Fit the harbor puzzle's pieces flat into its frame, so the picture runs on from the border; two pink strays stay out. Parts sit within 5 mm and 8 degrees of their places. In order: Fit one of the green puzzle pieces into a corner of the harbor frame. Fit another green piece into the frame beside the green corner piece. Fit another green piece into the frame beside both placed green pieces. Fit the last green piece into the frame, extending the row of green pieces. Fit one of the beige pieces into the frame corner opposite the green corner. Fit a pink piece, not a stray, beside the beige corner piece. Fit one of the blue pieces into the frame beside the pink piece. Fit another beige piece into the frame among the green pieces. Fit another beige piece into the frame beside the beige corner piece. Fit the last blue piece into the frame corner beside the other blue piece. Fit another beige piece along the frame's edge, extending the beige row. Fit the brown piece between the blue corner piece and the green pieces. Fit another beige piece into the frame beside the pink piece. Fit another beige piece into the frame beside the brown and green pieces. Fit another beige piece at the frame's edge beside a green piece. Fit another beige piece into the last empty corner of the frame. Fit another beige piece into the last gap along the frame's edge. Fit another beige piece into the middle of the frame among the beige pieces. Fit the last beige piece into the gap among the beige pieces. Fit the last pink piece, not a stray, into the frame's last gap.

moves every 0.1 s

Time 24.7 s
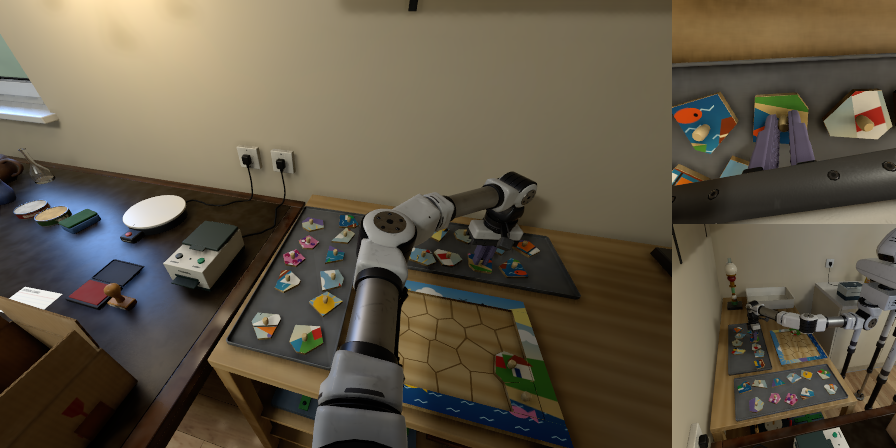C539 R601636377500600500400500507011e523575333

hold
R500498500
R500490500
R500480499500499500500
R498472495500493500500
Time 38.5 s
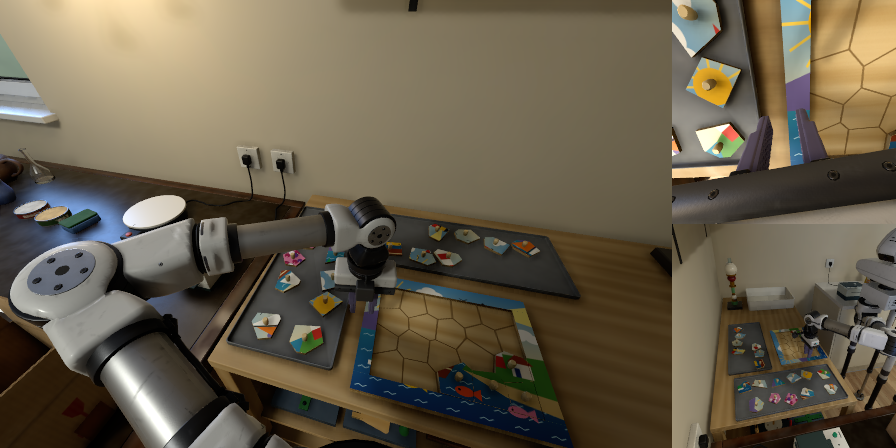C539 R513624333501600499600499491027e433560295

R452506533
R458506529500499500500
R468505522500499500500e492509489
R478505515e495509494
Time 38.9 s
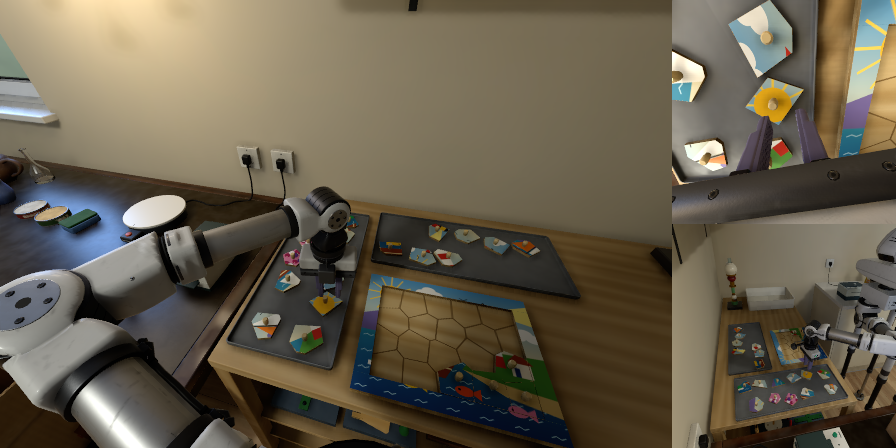C539 R497626344501600499600499493027e427563287

R488504508e497506497
Re499499498
R499501501
hold
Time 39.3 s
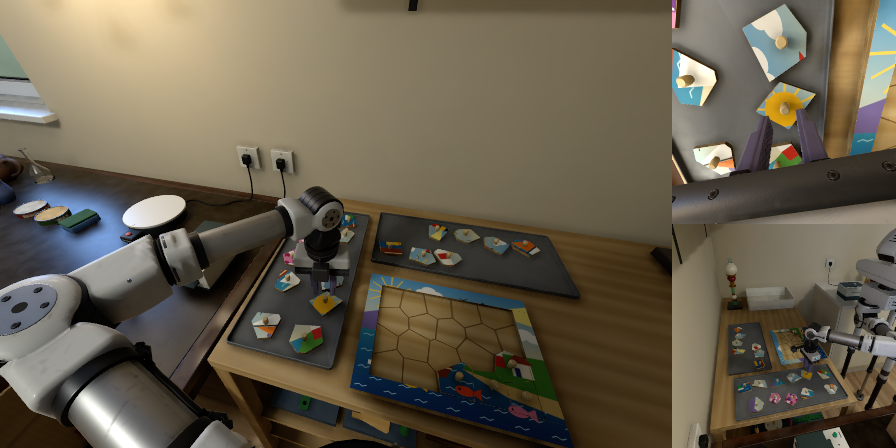C539 R495627345500600500600500493027e427564286

hold
R501510500
R501521500
R501524500
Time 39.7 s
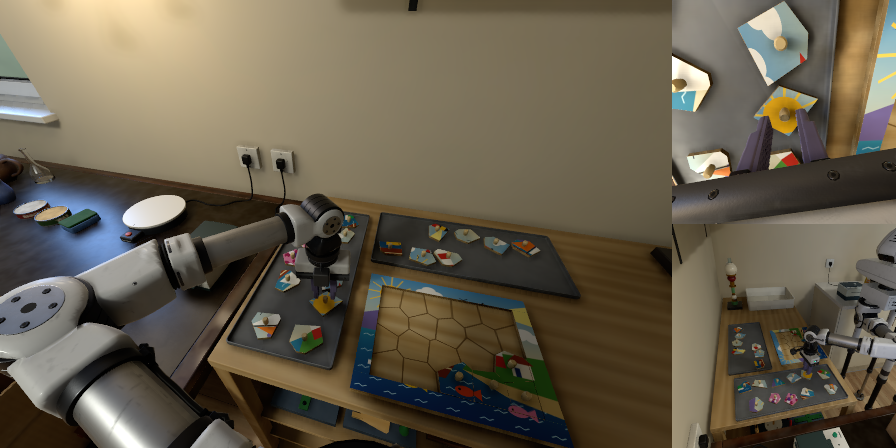C539 R495632345500600500600500493027e427566287

R500520500500500500473
R500511500
hold
hold
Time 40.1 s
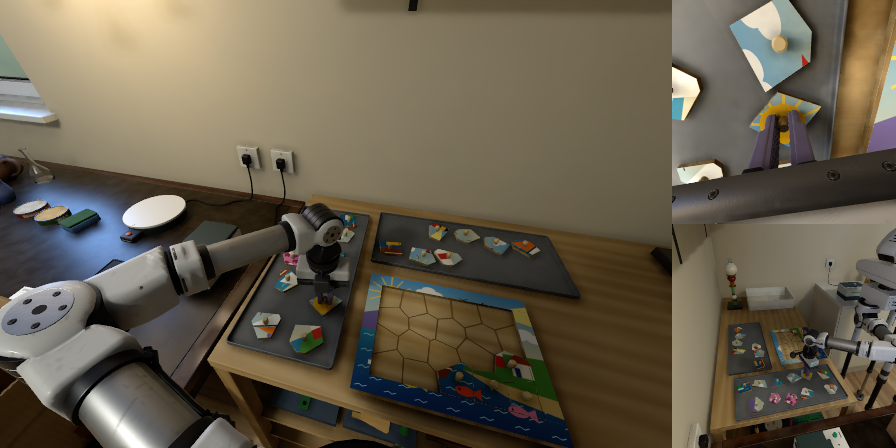C539 R496636345500600500600500493011e427568287

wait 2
R500499500
R500490499
R500480499500501500500
R503472500500506500500
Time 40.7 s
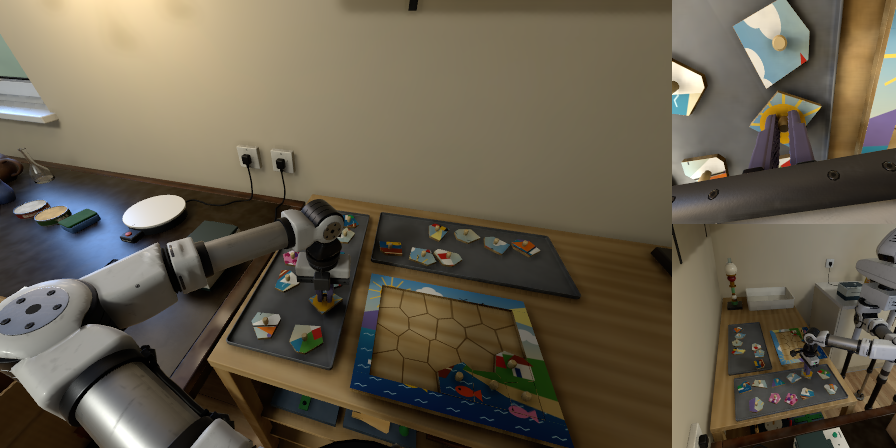C539 R496632345500600500600500492011e427566287

R508472501500513500500
R514480501500523500500
R518490501500532500500
R522497502500539500500e510509519
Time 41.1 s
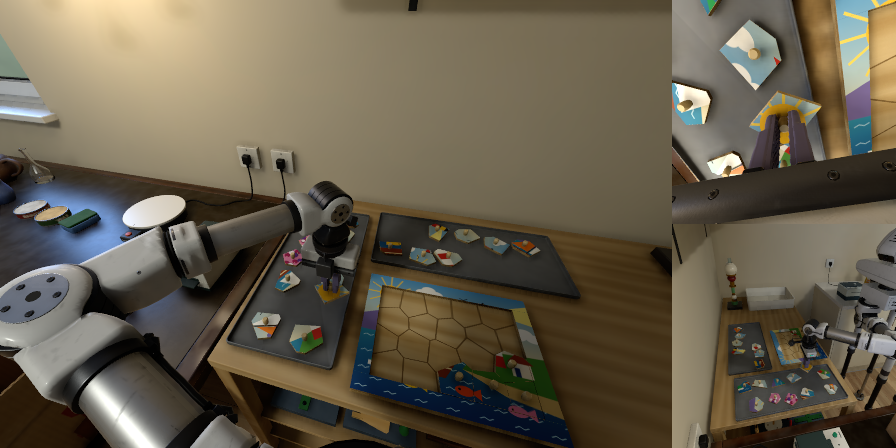C539 R500624346500600500593500464011e429563290

R524498503500543500500
R525499502500544500500
R524499501500545500500
R525499502500545500500
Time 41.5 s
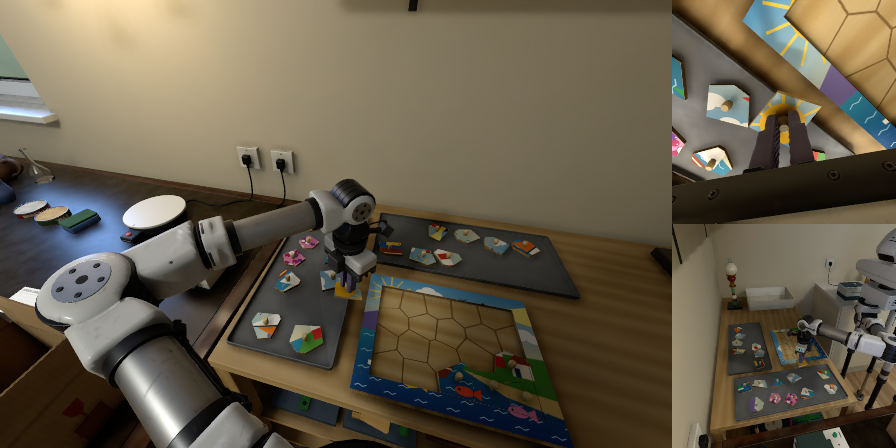C539 R510623346500600500556500417011e434567298

R525499502500545500500
R525500502500544500500
R524500502500544500500
R525501502500545500500
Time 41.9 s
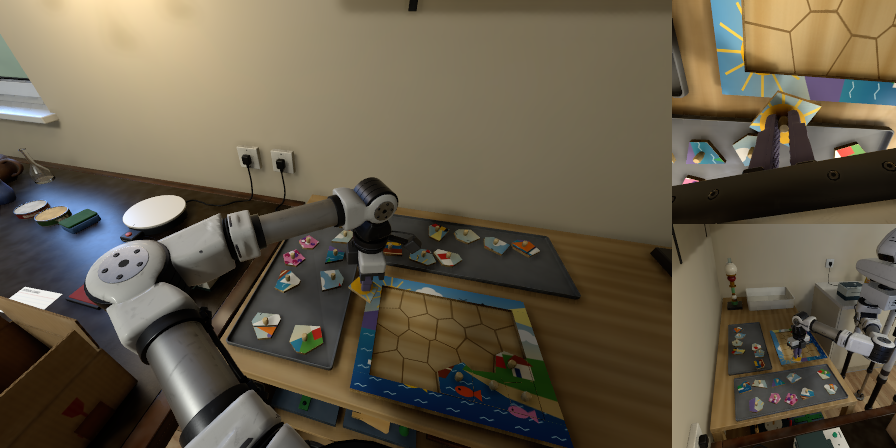C539 R520623347500600500497500400011e440568306

R525502502500545500500
R525502502500545500500
R524502502500544500500
R522502501500539500500
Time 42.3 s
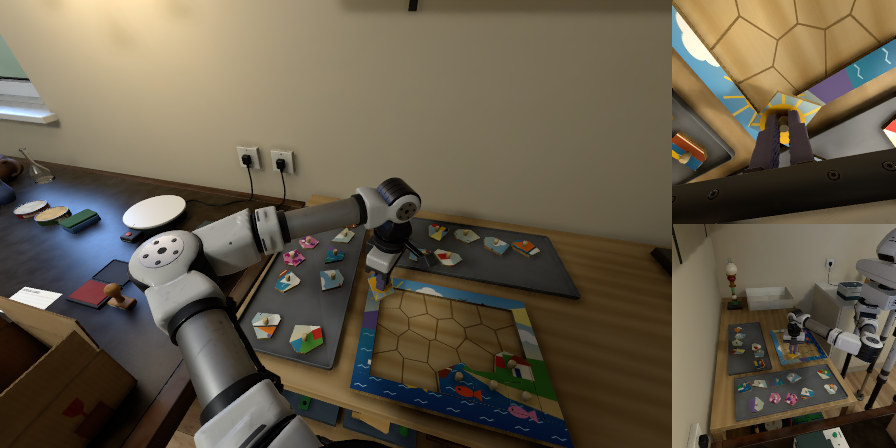C539 R530624348500600500439500421011e447570313

R518504501500532500500
R512512501500523500500
R508519501500515500500
R504516500500507500500
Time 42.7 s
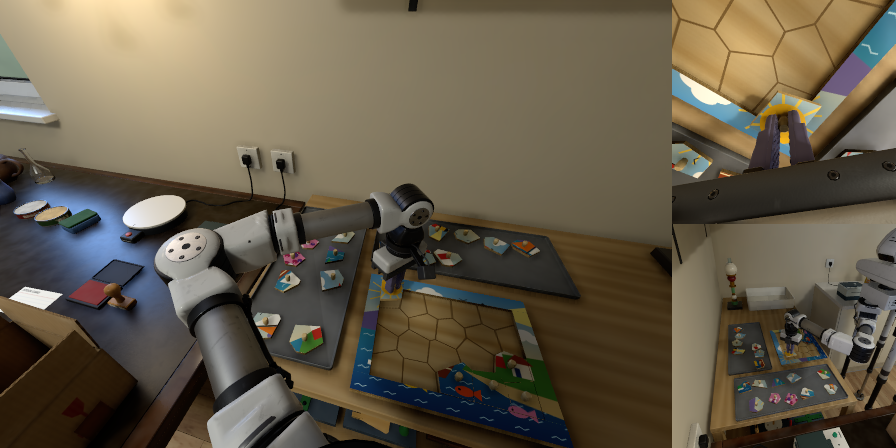C539 R536628348500600500415500447011e451573317

hold
hold
hold
hold
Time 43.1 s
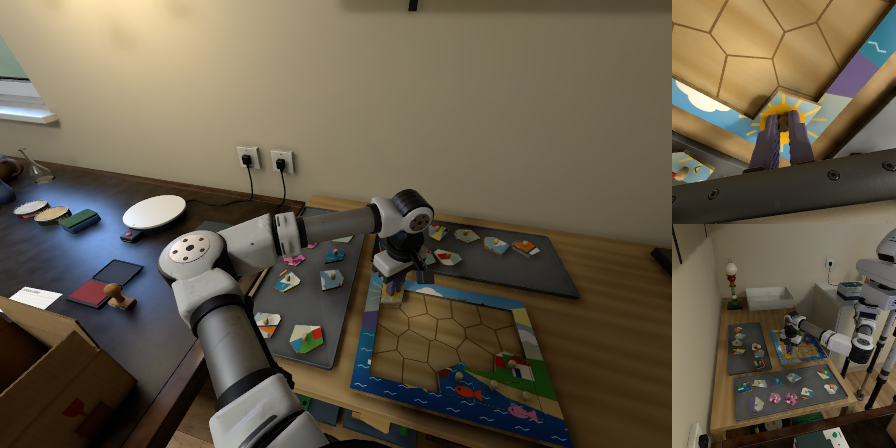C539 R536630348500600500414500448011e451574317

R500508500
R500515500500501499500
R499515501e498512501
R499508502500500500500
